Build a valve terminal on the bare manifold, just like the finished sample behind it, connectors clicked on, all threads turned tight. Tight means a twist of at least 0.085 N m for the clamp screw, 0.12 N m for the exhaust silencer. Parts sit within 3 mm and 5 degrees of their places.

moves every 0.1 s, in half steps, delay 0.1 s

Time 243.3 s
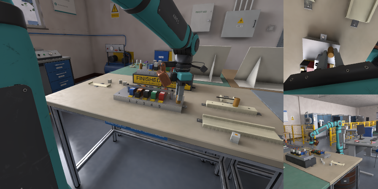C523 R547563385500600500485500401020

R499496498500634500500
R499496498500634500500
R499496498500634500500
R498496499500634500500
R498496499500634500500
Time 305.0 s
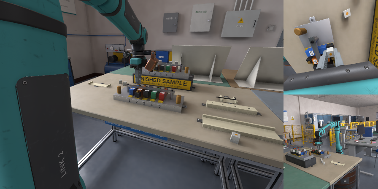C523 R499556426500600500536500593021

R499516498
R501518497
R501518497
R501518497
hold
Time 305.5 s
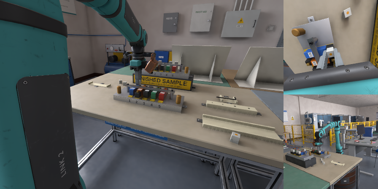C523 R499558427500600500536500593021

hold
R501504497
R501498497
R501496497
R501494497
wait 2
R501494497500500500510
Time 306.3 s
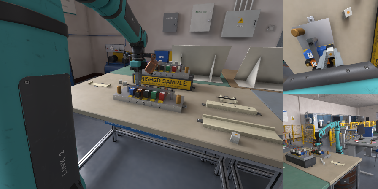C523 R499558427500600500536500593021

R501494497500500500507
hold
hold
R499484498
R499464498500502500500
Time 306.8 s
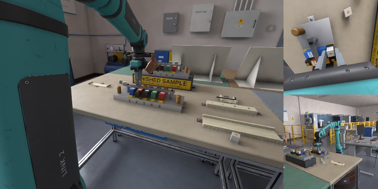C523 R499558426500600500536500593028

R494446507500506500500
R486442518500510500500
R469454545500518500500
R452474572500528500500
R437490594500538500500
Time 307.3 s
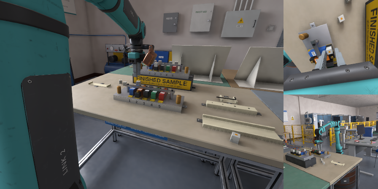C523 R495547433500600500546500589028

R430498605500542500500
R426498607500544500511
R426498607501546502500
R427500607501546502500
R428504608501546501500
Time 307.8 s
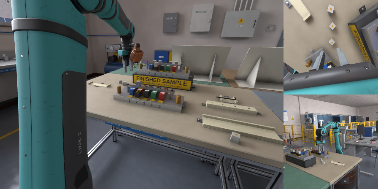C523 R479548457500600499573500568039

R430516604501546501500
R434536598502546501500
R446556582502542501500
R461572558502536501500
R477574533502526501500
